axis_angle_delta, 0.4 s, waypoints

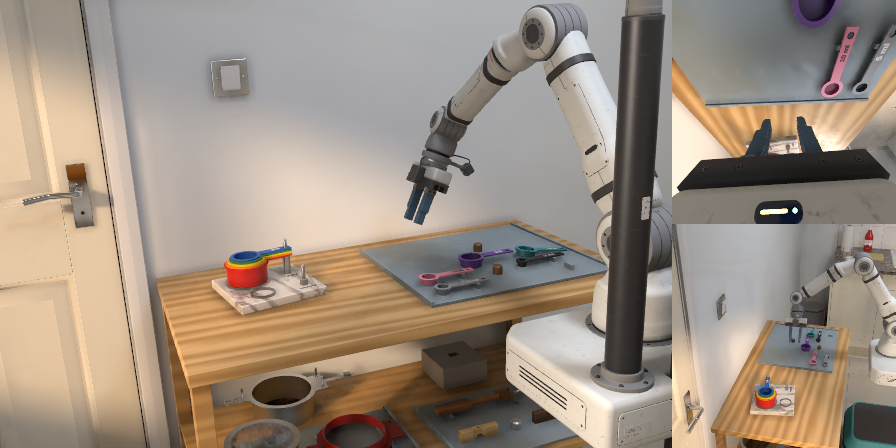R 579 169 133, -2 42 -91, -100 -5 0, 36. Base. Camera -833 854 571, 91 -32 -27, -34 -94 -6

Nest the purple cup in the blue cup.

position: -3.9 -15.4 -3.4; rotation: -0.28 0.04 -0.96 3.0
base: 0.0 0.0 0.0
